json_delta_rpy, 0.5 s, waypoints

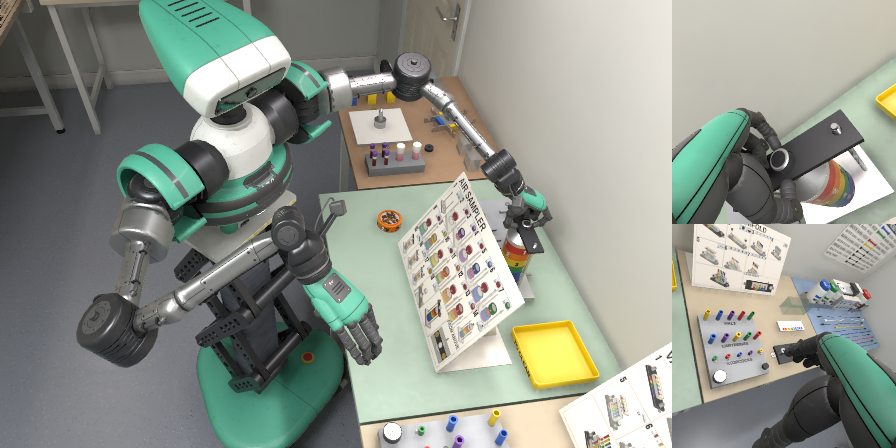R 475 -214 407, 0 0 -100, 100 0 0, 96, tips 15 -12 123, 21 106 124, 4 106 125, -13 107 122, -28 104 102. L 583 414 196, 3 -3 -100, -74 -67 0, 22, tips 16 -21 107, 17 -72 107, 7 -45 63, -10 -43 56, -22 -42 50. Base. Camera 751 -634 1188, -40 56 -72, 80 60 2

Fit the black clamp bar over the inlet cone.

{"right": {"position": {"x": -0.1, "y": 0.0, "z": 0.3}}, "left": {"position": {"x": -0.3, "y": 0.1, "z": -5.9}, "rotation": {"roll": 0.1, "pitch": 0.1, "yaw": 0.0}, "grip": 0.07, "thumb": {"thumb_x": 1.2, "thumb_y": -4.0, "thumb_z": -1.1}, "index": {"index_x": 1.0, "index_y": 5.0, "index_z": -1.0}, "middle": {"middle_x": 0.0, "middle_y": 0.0, "middle_z": -0.1}, "ring": {"ring_x": -0.4, "ring_y": 0.5, "ring_z": -0.2}, "little": {"little_x": 0.4, "little_y": 0.0, "little_z": -0.1}}, "base": {"forward": -0.1, "left": 0.1, "turn_left": 0.0}}
